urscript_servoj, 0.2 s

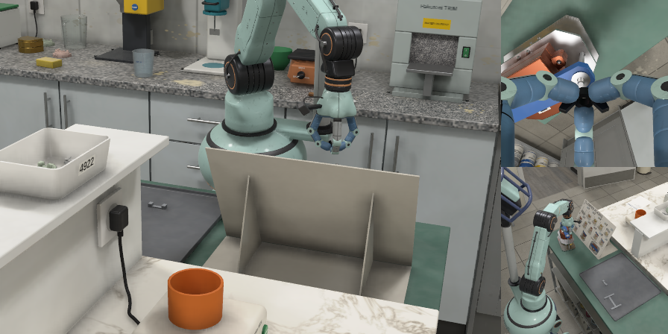R joints -41 23 88 -5 64 -154, 393 339 193, -1 0 -100, -95 -30 1, 12, tips 0 -14 130, 12 6 130, -13 7 131. Torso joints 271. Base. Camera 1974 621 741, -90 -27 -35, -30 95 3
servoj([-0.7125, 0.3963, 1.5293, -0.0930, 1.1137, -2.6946])
rq_move(234)
set_thumb([0.000, -0.014, 0.130])
set_index([0.012, 0.006, 0.130])
set_middle([-0.013, 0.007, 0.131])
set_torso([0.271])
set_base([0.000, 0.000, 0.0000])

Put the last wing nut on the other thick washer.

servoj([-0.7250, 0.4240, 1.5539, -0.0879, 1.0606, -2.7022])
rq_move(255)
set_thumb([0.000, -0.008, 0.127])
set_index([0.003, 0.003, 0.124])
set_middle([-0.001, 0.000, 0.122])
set_base([0.000, 0.000, -0.0001])
